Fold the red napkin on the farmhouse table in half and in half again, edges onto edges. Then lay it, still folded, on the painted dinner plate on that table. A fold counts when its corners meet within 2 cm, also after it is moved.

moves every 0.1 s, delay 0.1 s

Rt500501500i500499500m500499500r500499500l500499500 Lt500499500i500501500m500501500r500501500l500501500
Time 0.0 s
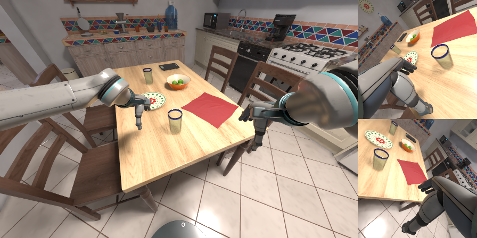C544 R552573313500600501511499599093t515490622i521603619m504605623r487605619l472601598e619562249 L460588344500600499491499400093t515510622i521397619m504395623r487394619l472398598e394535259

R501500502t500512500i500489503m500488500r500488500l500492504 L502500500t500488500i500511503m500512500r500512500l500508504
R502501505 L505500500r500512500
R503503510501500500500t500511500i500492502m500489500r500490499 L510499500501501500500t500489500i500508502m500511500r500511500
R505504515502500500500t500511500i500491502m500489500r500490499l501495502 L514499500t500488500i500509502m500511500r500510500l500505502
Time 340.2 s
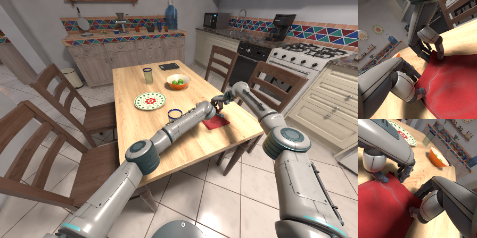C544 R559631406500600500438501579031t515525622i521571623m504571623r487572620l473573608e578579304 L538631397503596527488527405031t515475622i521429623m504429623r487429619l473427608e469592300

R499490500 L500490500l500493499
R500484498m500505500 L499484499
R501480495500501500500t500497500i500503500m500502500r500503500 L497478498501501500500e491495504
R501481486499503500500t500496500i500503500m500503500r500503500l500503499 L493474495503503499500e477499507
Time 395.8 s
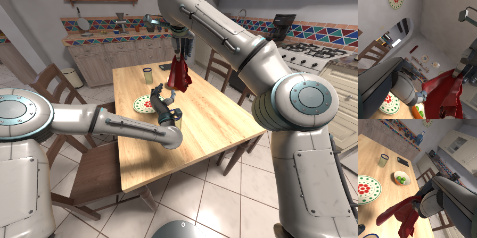C544 R499543388503598517517482597000t517543619i521558622m504558622r488553620l472555607e547535294 L484569368534487593591528470042t515481622i521424623m504424623r487423619l473423607e425540290

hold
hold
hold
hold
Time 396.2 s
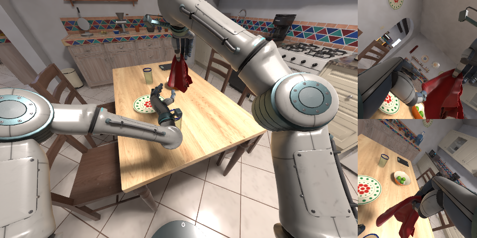C544 R499543388503598517517482597000t517543619i521558622m504558622r488553620l472555607e547535294 L484569368534487593591528470042t515481622i521424623m504424623r487423619l473423607e425540290

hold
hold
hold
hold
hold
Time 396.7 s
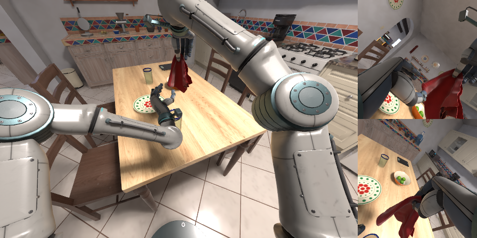C544 R499543388503598517517482597000t517543619i521558622m504558622r488553620l472555607e547535294 L484569368534487593591528470042t515481622i521424623m504424623r487423619l473423607e425540290

L501500503
L502499506
L503498509
L503497512
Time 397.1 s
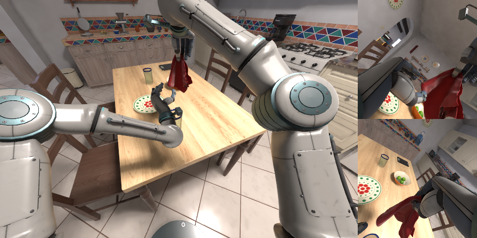C544 R499543388503598517517482597000t517543619i521558622m504558622r488553620l472555607e547535294 L485569371534487593591528470042t515481622i521424623m504424623r487423619l473423607e425541291

L503497514
L503497514
L504497513
L504498513
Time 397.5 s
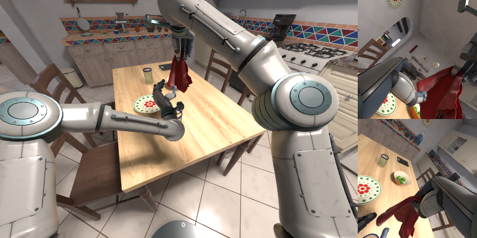C544 R499543388503598517517482597000t517543619i521558622m504558622r488553620l472555607e547535294 L486568377534487593591528471042t515481622i521424623m504424623r487423619l473423607e426543293

L503498510
L502498507
hold
hold
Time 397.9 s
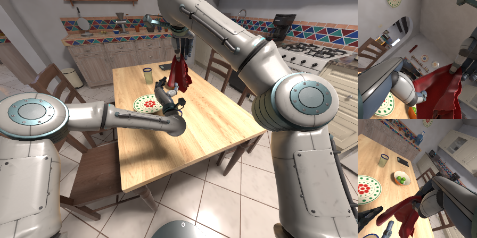C544 R499543388503598517517482597000t517543619i521558622m504558622r488553620l472555607e547535294 L487567380534487593591528470042t515481622i521424623m504424623r487423619l473423607e427545294

Li500504500m500501500r500504500l499502501
Lt500495499i500506499m500503499
Lt500496500i500503500m500503500
Lt500494499i500503499m500502499
Lt500497500i500502500m500504500r500504500l500504500
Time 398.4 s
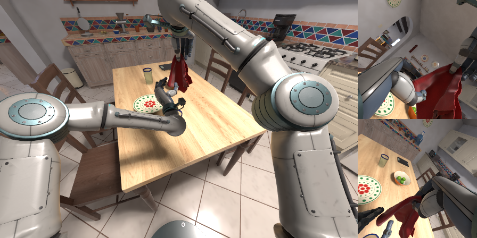C544 R499543388503598517517482597000t517543619i521558622m504558622r488553620l472555607e547535294 L487567380534487593591528470034t515477622i521429623m504427623r487427619l472425608e427545294

Lt500499500m500501500
Lt500495499i500503500m500502500
Lt500499500i499500500
Lt501493499i500503500m500502500
Lt500499500i500501500m500501500
Lt500494499i500504500m500502500r500503500l500503500
Lt500501501i500499500m501500500
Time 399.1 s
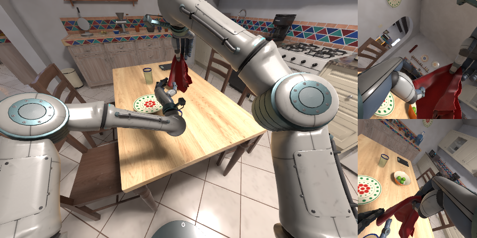C544 R499543388503598517517482597000t517543619i521558622m504558622r488553620l472555607e547535294 L487567380534487593591528470023t515470621i521433623m504431623r487431619l472429608e427545294

Lt500496499i500503499m500502499r500503500
Lt500502501i500501500m500501500
Lt500496499i500504500m500502500
Lt501491497i500506499m500503499
Lt500500501i500499500m500499500
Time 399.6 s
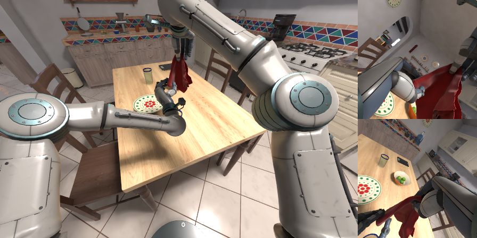C544 R499543388503598517517482597000t517543619i521558622m504558622r488553620l472555607e547535294 L487567380534487593591528470019t515468621i521436623m504433622r487434619l472432608e427545294

Lt500498500i500501500m500501500r500504500l500505500
Lt500495499i500502500m500502500
Lt501490497i500506499m500504500r500504500
Lt501490497i500506499r500503500l501503500
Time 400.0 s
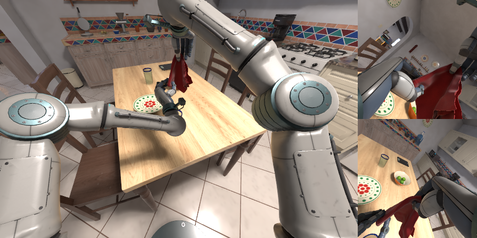C544 R499543388503598517517482597000t517543619i521558622m504558622r488553620l472555607e547535294 L487567380534487593591528470010t516462620i521439622m504435622r487437619l472436608e427545294

Lm500503500r500503500
Lt500496498i500503499m500503499r500503500l500503500
Lt500494498i500505498m500504499r500504500l500504500
hold
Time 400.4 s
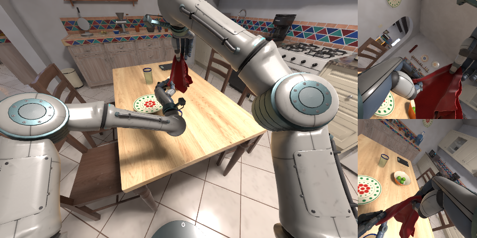C544 R499543388503598517517482597000t517543619i521558622m504558622r488553620l472555607e547535294 L487567380534487593591528470001t516456618i521442622m504438622r487441619l472439608e427545294

hold
Li499506499
hold
hold
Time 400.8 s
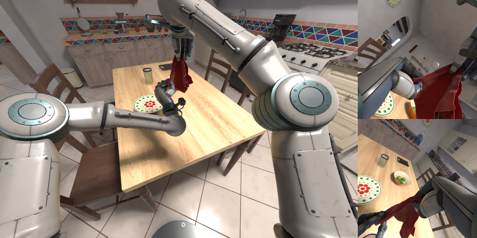C544 R499543388503598517517482597000t517543619i521558622m504558622r488553620l472555607e547535294 L487567380534487593591528470000t516456618i521442622m504440621r487444619l472442608e427545294

Lt501494498i500507498m500502500r500501500l500501500
Lt501493498m500503500
Lr500502500l500501500
Ll500501500
Lt501493497i499508498l500501500
Lm500502499
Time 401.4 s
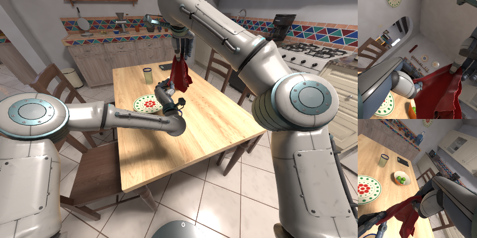C544 R499543388503598517517482597000t517543619i521558622m504558622r488553620l472555607e547535294 L487567380534487593591528470000t516456619i521442622m504441622r487446619l472443607e427545294

Ll500501500
Lt501492497m500503499r500501500
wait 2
Li500509498
hold
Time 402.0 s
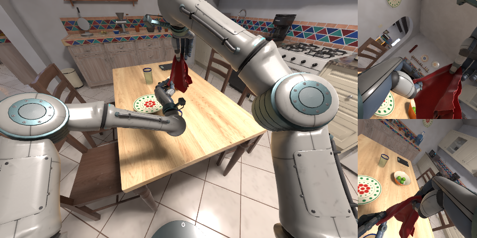C544 R499543388503598517517482597000t517543619i521558622m504558622r488553620l472555607e547535294 L487567380534487593591528470000t516456619i521442622m504442622r487447619l472444607e427545294

Ll500501500
hold
Lr500501500
R499501499500500501500 L498500500499501501500
R498502497499499503500 L495499498497502503500
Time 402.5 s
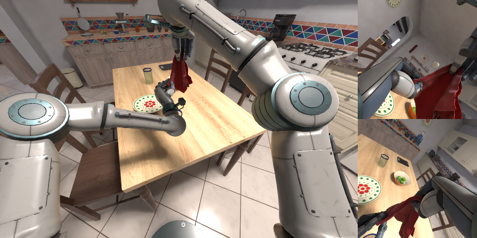C544 R499544387503598517517482597000t517543619i521558622m504558622r488553620l472555607e547535294 L487567380535488593591529470000t516456619i522443622m504442622r487447619l472445607e426545294

R497503495499498504500 L490497496495503505500
R496504492500497506500 L486495493493506508500e467498485
R495505489500496508500 L483494492490507511500e459499479
R494506488499496509500 L481495491489507512500t501491496
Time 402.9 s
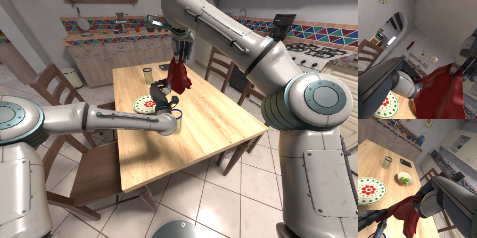C544 R497545384493598517514484598000t517543619i521558622m504558622r488553620l472555607e555535294 L481566377542503591585535460000t516456620i522443622m504442622r487448619l472445607e414544287

R493507489499496509500e521506502 L481494491489508512500m500503499
R494507489499496509500 L481494491489508512500
R494507489499495509500 L482494492489508512500
R493507489499495509500 L482495492489508512500
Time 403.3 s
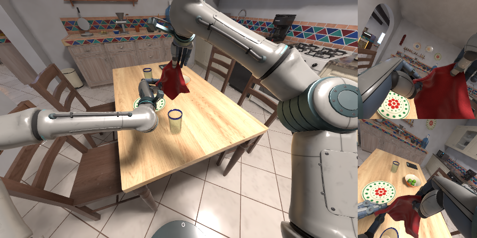C544 R493549379479597515510487599000t517543619i521558622m504558622r488553620l472555607e564537294 L473565373550526583572541444000t516456620i522443622m504443622r487448619l472445607e398544275

R493507489499496509500 L483494492489508512500
R493508489499496509500 L483494493489508512500
R492508489499496509500 L484494493489507512500
R492509489499495509500 L485493493489507512500
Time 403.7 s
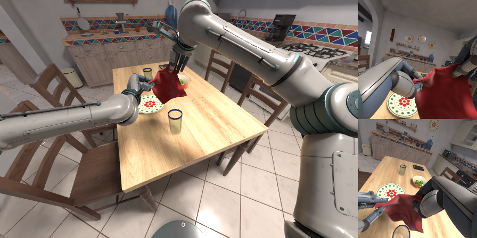C544 R490552374465593512505489599000t517543619i521558622m504558622r488553620l472555607e572540294 L466563370552548571558542430000t516456620i522443622m504443622r487448619l472445607e389545263

R492509488499495509500 L485493493489508512500
R491509488499496509500 L485494493489508512500
R490509489499496509500e512512502 L485494493489508512500e497496485
R490509489499496508500 L486493493489507512500e497500491
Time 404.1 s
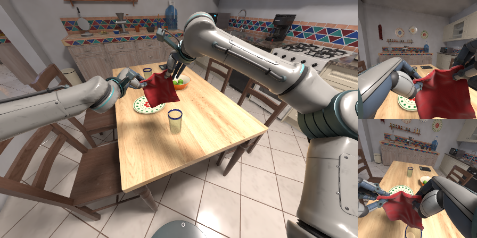C544 R485555369452587509500490599000t517543619i521558622m504558622r488553620l472555607e578544294 L459561366549567555541538417000t516456620i522443622m504443622r487448619l472445607e387543255

R490509489499496509500 L487493494489507512500e498501496
R490509489499495509500 L487494494488508513500e499501500
R489509489499495509500 L488494493488508513500e501499502
R489509489499496509500 L488495493489508513500e505494502
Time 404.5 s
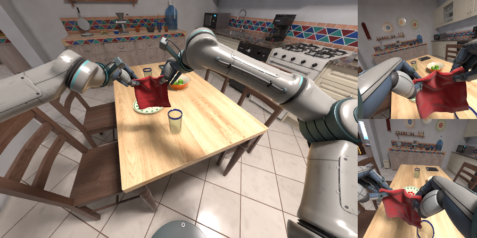C544 R480559364441580504495491599000t517543619i521558622m504558622r488553620l472555607e582549294 L453558362541583537526529408000t516456620i522443622m504443622r487448619l472445607e386543254

R488510488499496509500 L489495494489508512500
R488509489499496509500 L490495494489508512500
R489508490500496508500 L492495495491507511500
R492506493500497505500 L494496496493505508500
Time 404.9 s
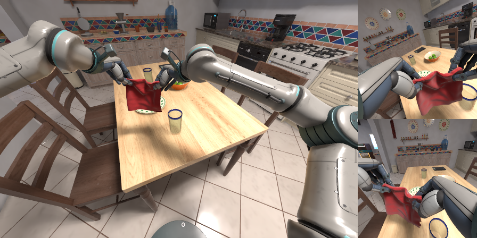C544 R474563359431572500490490599000t517543619i521558622m504558622r488553620l472555607e585553295 L449556359529594519510517402000t515456620i522443622m504443622r487448619l472445607e390539255

R496503496500498503500 L496498497496503505500
R498502498 L498499499498501502500
hold
hold
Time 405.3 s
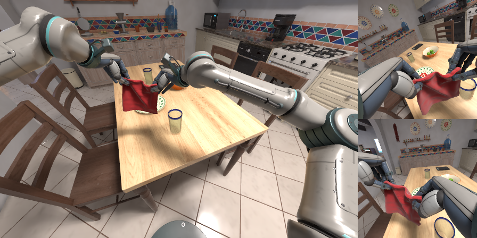C544 R473563358429570499489490599000t517543619i521558622m504558622r488553620l472555607e586554295 L448556358525596515507513401000t515456620i522443622m504443622r487448619l472445607e391537256

hold
hold
hold
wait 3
R498503497499500502500 L500500497500500503500
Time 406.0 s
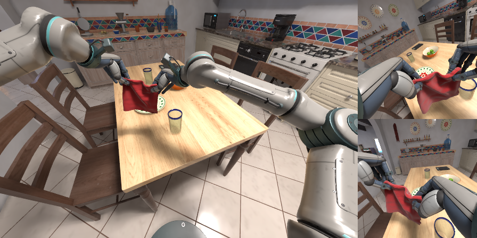C544 R473563358429570499489490599000t517543619i521558622m504558622r488553620l472555607e586554295 L448556358525596515507513401000t515456620i522443622m504443622r487448619l472445607e391537256

R496508495499500503500 L499501495500501506500
R493514491499499505500 L499502492500501510500
R490518489498498507500e505513502 L499504489500501514500e503494497
R489521487498498508500e505516503 L499504488500502516500e503496499
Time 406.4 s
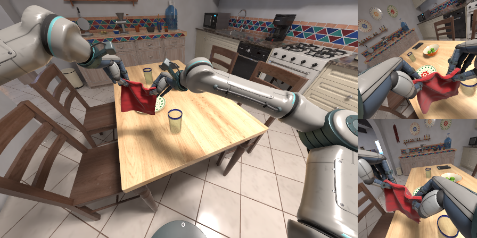C544 R470568355425566497488491599000t517543619i521558622m504558622r488553620l472555607e587558295 L447557356514598515505514401000t515456620i522443622m504443622r487448619l472445607e392535254

R489520488498499508500 L499504489499502515500e504495498
R491516490498499506500 L499503491499501512500e504495499
R494510493499499504500m500496499 L500502494500500508500e502498500
R496505496t500508497i499492498m500498500r500502500l500502500 L500501497
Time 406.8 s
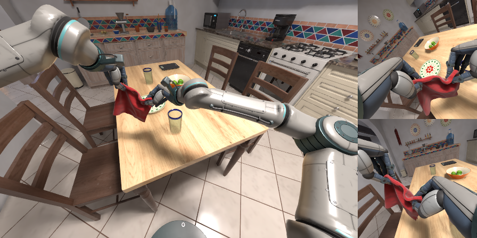C544 R466575350418558494487492599000t517543619i521558622m504558622r488553620l472555607e588562296 L445558351495599514500514401000t515456620i522443622m504443622r487448619l472445607e393534254

Rt499498500i500499499m500501500r500506500l500505500
Rt499491503i500503501m500503501r500507500l500506500
Rt499490503i500505501r500506500l500505500
Rl500505500
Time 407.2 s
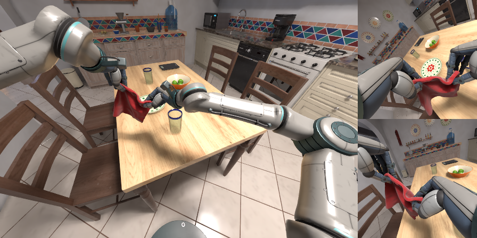C544 R465576349418557494487492599006t516539621i521559622m504560623r487559620l473560608e588563296 L445558351493599514500514401000t515456620i522443622m504443622r487448619l472445607e393534254

Rm500501500r500502500l500503500
Rt500499500
Rt500497499i500502500m500503499r500503500l500503500
Rm500503500r500503500
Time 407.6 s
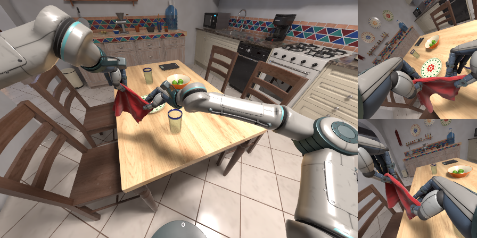C544 R465575349418557494487492599014t515533622i521562623m504562623r487562620l472564608e588563296 L445558351493599514500514401000t515456620i522443622m504443622r487448619l472445607e393534254

Rt500498500i500502500
hold
Rt500497500i500504500m500504500r500503500l500504500
R501499500t500497500
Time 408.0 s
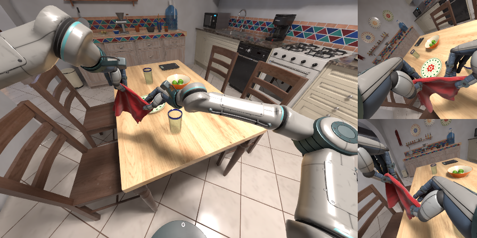C544 R465575349418557494487492599018t515531622i521564623m504564623r487565620l472566608e588563296 L445558351493599514500514401000t515456620i522443622m504443622r487448619l472445607e393534254

R502499500t500495500i500505500m500505500r500505500l500505500
R504498500
R506496500t500495500i500505500m500504500r500505500l500505500
R508494501m500503500l500502500
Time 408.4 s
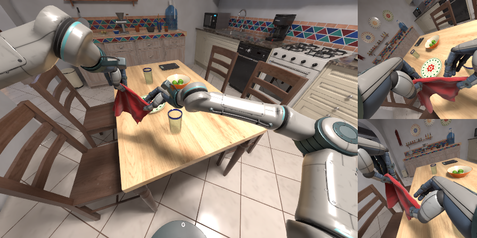C544 R466575349418557494487492599029t515526622i521570623m504570623r487570620l472572608e589562295 L445558351493599514500514401000t515456620i522443622m504443622r487448619l472445607e393534254

R510493501t500495500i500504500m500505500r500505500l500504500
R511492501i500503500l500503500
R513491501
R518487501
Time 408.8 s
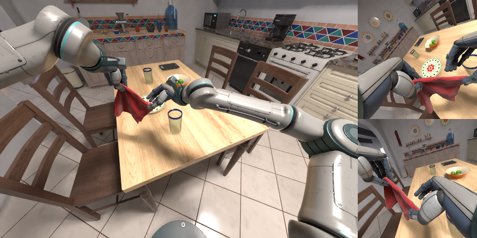C544 R471572350418557494487492599038t515521622i521574623m504575623r487575620l472576607e592561293 L445558351493599514500514401000t515456620i522443622m504443622r487448619l472445607e393534254

R525485503 L500501499
R527489507501498499500 L500503499500501501500
R526496512502497497500 L500506499501501501500
R525506519503495495500e506511498 L498511498501500501500
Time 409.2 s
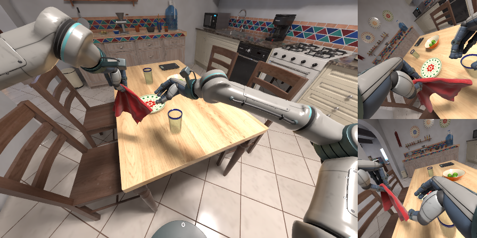C544 R480567351418557493486492599039t515521622i521575623m504575623r487576620l472577607e597562289 L445559351493599514499514401000t515456620i522443622m504443622r487448619l472445607e393534254

R523514523504494493500e503516502 L497515497502500501500
R522519525505493492500 L497516497502501501500e490512499
R522520526505493492500 L497517496502501501500e489516501
R522520527505493492500 L496517496502500501500e490514499
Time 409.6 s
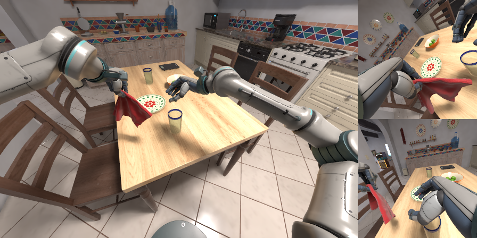C544 R492574362426567489475488596039t515521622i521575623m504575623r487576620l472577607e598569290 L444566349491598517498517401000t515456620i522443622m504443622r487448619l472445607e388540253

R522520526505493492500 L496517496502500502500
R523520526505493492500 L497516496
R523519526505493492500 L498516496502501501500
R522519526505493491500 L497516497502501501500
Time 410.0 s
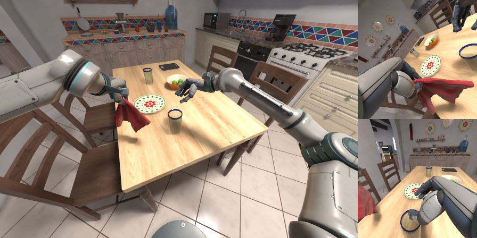C544 R503583373436576487463485592039t515521622i521575623m504575623r487576620l472577607e595573293 L443573347489597520497520402000t515456620i522443622m504443622r487448619l472445607e385544251

R522520525505493491500 L496516497502501501500
R522520525505493492500 L497516496502501502500
R520519524504494493500 L498515496
R516514519503496494500 L498511498501500501500
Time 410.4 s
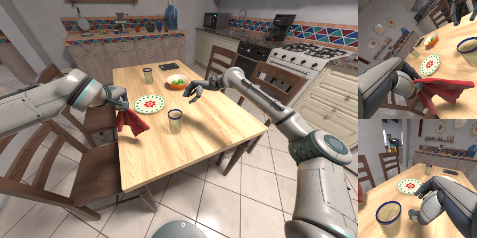C544 R513592384448584485451485586039t515521622i521575623m504575623r487576620l472577607e590575297 L441580346487596523495523403000t515456620i522443622m504443622r487448619l472445607e382548250

R511509512503497496500 L498508499
R505504505 L499504499
hold
hold
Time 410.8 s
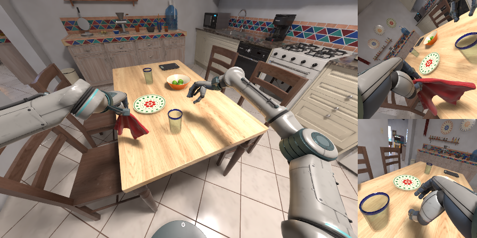C544 R517596388452587486447484583039t515521622i521575623m504575623r487576620l472577607e588576298 L441583346487596524495523403000t515456620i522443622m504443622r487448619l472445607e382549249

R500500501 L500500500
hold
hold
hold
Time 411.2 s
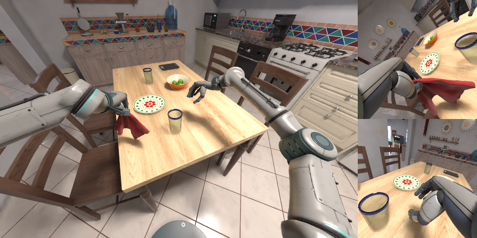C544 R517596388452587486447484583039t515521622i521575623m504575623r487576620l472577607e588576299 L441583345487596524495523403000t515456620i522443622m504443622r487448619l472445607e382549249

hold
hold
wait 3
L500504503
L500508507
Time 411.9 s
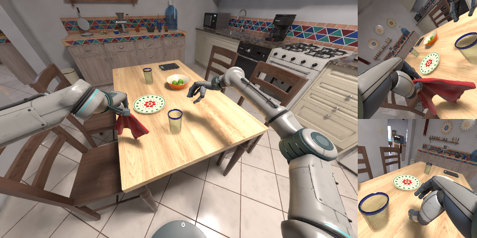C544 R517596388452587486447484583039t515521622i521575623m504575623r487576620l472577607e588576299 L441584346487596524495523403000t515456620i522443622m504443622r487448619l472445607e382549250

L500513512
L499517515501500500500
L499519517
L499520518
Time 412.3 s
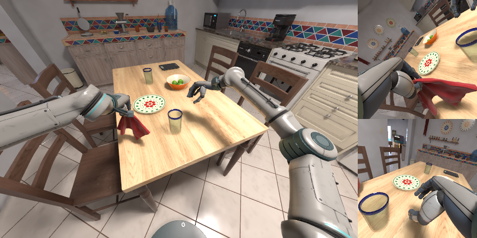C544 R517596388452587486447484584039t515521622i521575623m504575623r487576620l472577607e588576299 L441590352487596524495524403000t515456620i522443622m504443622r487448619l472445607e383549254

L500520519
L500519521501500499500
L500519521
L500519522501499499500
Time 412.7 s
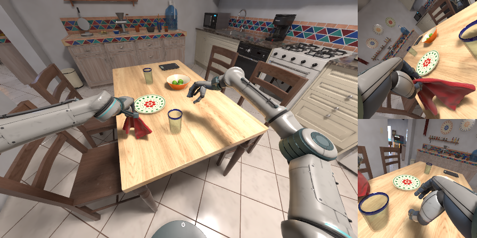C544 R517596388452587486447484584039t515521622i521575623m504575623r487576620l472577607e588576299 L440599361488596525495524403000t515456620i522443622m504443622r487448619l472445607e386549260

L500519522502499499500
L500519522502500499500
L500519521501500498500e505509516
L500519522501499498500
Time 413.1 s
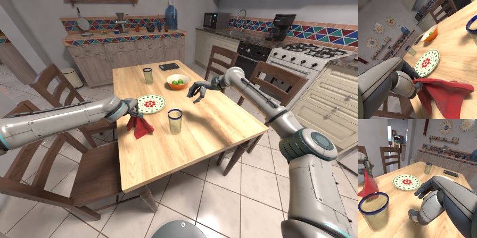C544 R517596388452587486447484583039t515521622i521575623m504575623r487576620l472577607e588576299 L441607371489596526497526404000t515456620i522443622m504443622r487448619l472445607e389551268

L500518522502499499500
L500517522502500499500
L500517521502500498500
L500517521
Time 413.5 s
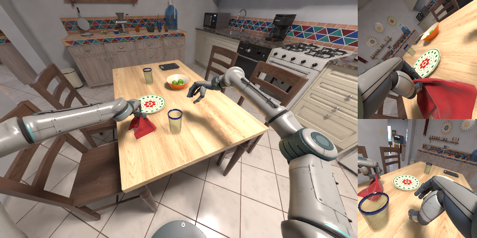C544 R517596388452587486447484584039t515521622i521575623m504575623r487576620l472577607e588576299 L441615380491595528498528404000t515456620i522443622m504443622r487448619l472445607e393554275

L500516521502499499500
L501515521502499498500
L501514520502499498500
L500512520502499498500
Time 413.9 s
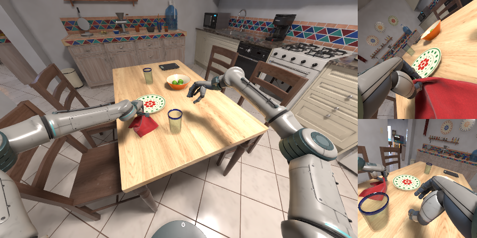C544 R517596388452587486447484584039t515521622i521575623m504575623r487576620l472577607e588576299 L441621388493595530500530405000t515456620i522443622m504443622r487448619l472445607e396556281

L500510519503499498500
L501509516503499498500
L501506512
L500504509501500499500
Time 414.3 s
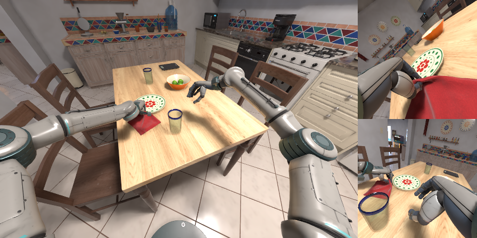C544 R517596388452587486447484584039t515521622i521575623m504575623r487576620l472577607e588576299 L441626397495594533502533406000t515456620i522443622m504443622r487448619l472445607e401561287

hold
hold
L500500500501500500500
hold
